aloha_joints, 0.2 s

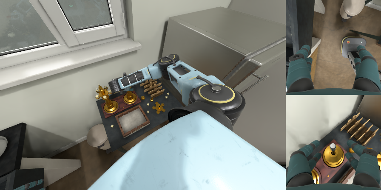R joints 69 40 -99 91 34 -88 -149, 544 -298 191, 37 -56 -74, -84 -55 0, 66, tips 18 -41 131, 19 41 131, -19 41 131, -19 -41 131. L joints -26 65 12 121 63 -89 112, 339 393 210, 0 0 -100, 0 -100 0, 112, tips 19 66 131, 19 -66 131, -19 -66 131, -19 66 131. Torso joints 836. Base. Head -43 55. Camera 106 -49 765, 42 -39 -82, -68 -73 0
[-0.447, 1.127, 0.210, 2.104, 1.091, -1.549, 1.963, 1.00, 0.019, 0.066, 0.131, 0.019, -0.066, 0.131, -0.019, -0.066, 0.131, -0.019, 0.066, 0.131, 1.203, 0.692, -1.736, 1.581, 0.591, -1.531, -2.598, 0.59, 0.018, -0.041, 0.131, 0.019, 0.041, 0.131, -0.019, 0.041, 0.131, -0.019, -0.041, 0.131, 0.836, 0.000, 0.000, 0.000, -0.748, 0.957]

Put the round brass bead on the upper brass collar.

[-0.448, 1.126, 0.211, 2.104, 1.091, -1.549, 1.962, 1.00, 0.019, 0.066, 0.131, 0.019, -0.066, 0.131, -0.019, -0.066, 0.131, -0.019, 0.066, 0.131, 1.203, 0.667, -1.731, 1.653, 0.595, -1.614, -2.548, 0.60, 0.018, -0.041, 0.131, 0.019, 0.041, 0.131, -0.019, 0.040, 0.131, -0.019, -0.041, 0.131, 0.836, 0.000, 0.000, 0.000, -0.748, 0.957]
